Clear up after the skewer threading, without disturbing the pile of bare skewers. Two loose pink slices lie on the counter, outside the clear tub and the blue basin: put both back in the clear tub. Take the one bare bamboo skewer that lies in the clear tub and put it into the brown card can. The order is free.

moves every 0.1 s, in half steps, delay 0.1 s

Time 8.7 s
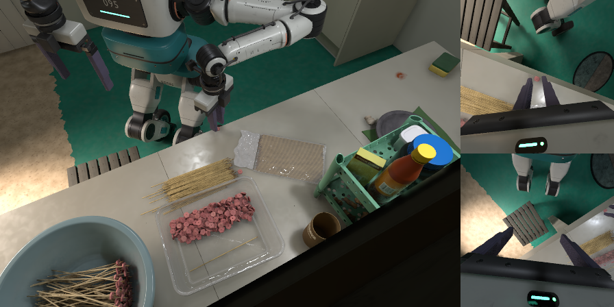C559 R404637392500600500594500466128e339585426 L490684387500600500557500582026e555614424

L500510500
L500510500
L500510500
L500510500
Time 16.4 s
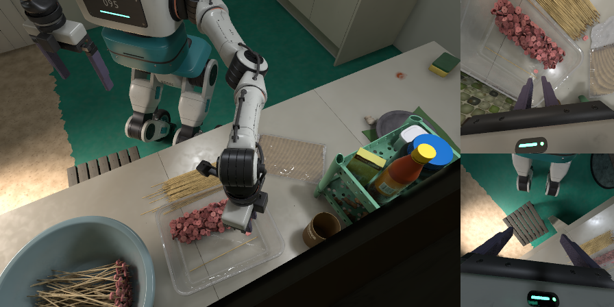C559 R404637392500600500594500466128e339585426 L512664302511599495534501594023e514616378

L497486571502466505500
L494498579502466507500
L495502583502464507500e572508548
L497502584502464507500e566502552
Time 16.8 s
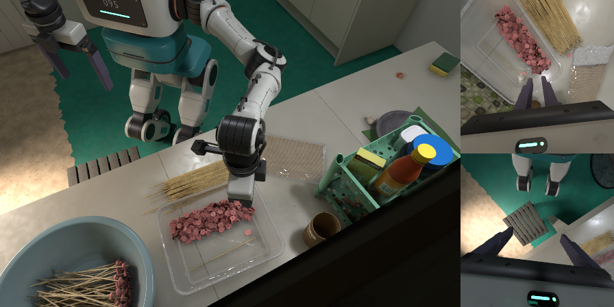C559 R404637392500600500594500466128e339585426 L511661316509600498513501599023e525620384

L494502585504464508500e558502551
L493504583504464508500
L494508581502466507500
L494518574502466507500
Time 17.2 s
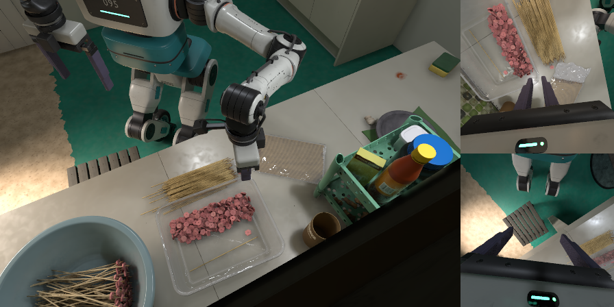C559 R404637392500600500594500466128e339585426 L510661336504600500482501598023e542620399

L496544556502470507500
L498570535500476504500
L498580518501482503500
L498574506501488503500
